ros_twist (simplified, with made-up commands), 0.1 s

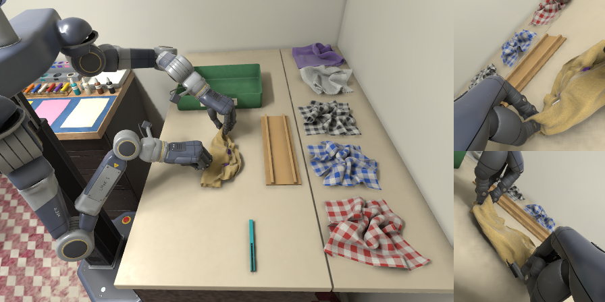R 471 -63 23, 40 9 -91, 89 18 41, 0, tips 21 44 80, 17 49 125, 6 44 74, -10 40 66, -22 39 60. L 529 78 46, 13 -5 -99, -93 34 -14, 0, tips 16 -37 125, 22 -50 126, 8 -51 126, -13 -47 122, -27 -49 109. Base. Camera 602 -637 641, -7 71 -70, 100 4 -7

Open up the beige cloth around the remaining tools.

right_twist: {linear: {x: 0.000, y: 0.000, z: 0.000}, angular: {x: 0.00, y: 0.00, z: 0.00}}
right_gripper: {position: 0.000}
right_thumb: {thumb_x: 0.000, thumb_y: 0.000, thumb_z: 0.000}
right_index: {index_x: 0.000, index_y: 0.000, index_z: 0.000}
right_middle: {middle_x: 0.000, middle_y: 0.000, middle_z: 0.000}
right_ring: {ring_x: 0.000, ring_y: 0.000, ring_z: 0.000}
right_little: {little_x: 0.000, little_y: 0.000, little_z: 0.000}
left_twist: {linear: {x: 0.000, y: 0.000, z: 0.000}, angular: {x: 0.00, y: 0.00, z: 0.00}}
left_gripper: {position: 0.000}
left_thumb: {thumb_x: 0.000, thumb_y: 0.000, thumb_z: 0.000}
left_index: {index_x: 0.000, index_y: 0.000, index_z: 0.000}
left_middle: {middle_x: 0.000, middle_y: 0.000, middle_z: 0.000}
left_ring: {ring_x: 0.000, ring_y: 0.000, ring_z: 0.000}
left_little: {little_x: 0.000, little_y: 0.000, little_z: 0.000}
cmd_vel: {linear: {x: 0.000, y: 0.000}, angular: {z: 0.00}}
